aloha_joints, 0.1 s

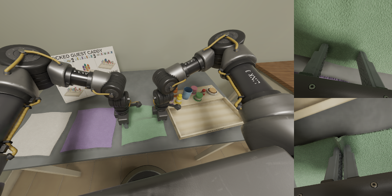R joints 100 19 -116 123 -67 -4 104, 414 -148 16, 1 -1 -100, -100 7 -1, 5. L joints 98 5 -112 109 -67 1 99, 430 47 17, 0 0 -100, -100 7 0, 52. Torso joints 663. Base. Head -11 49. Camera 126 -15 556, 65 -13 -75, -20 -98 0
[1.717, 0.081, -1.955, 1.911, -1.174, 0.020, 1.734, 0.47, 1.742, 0.337, -2.018, 2.144, -1.163, -0.074, 1.822, 0.04, 0.663, 0.000, 0.000, 0.000, -0.200, 0.850]

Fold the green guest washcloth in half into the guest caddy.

[1.709, 0.080, -1.959, 1.905, -1.171, 0.012, 1.729, 0.47, 1.736, 0.337, -2.021, 2.139, -1.160, -0.078, 1.816, 0.00, 0.662, 0.000, 0.000, 0.000, -0.200, 0.850]
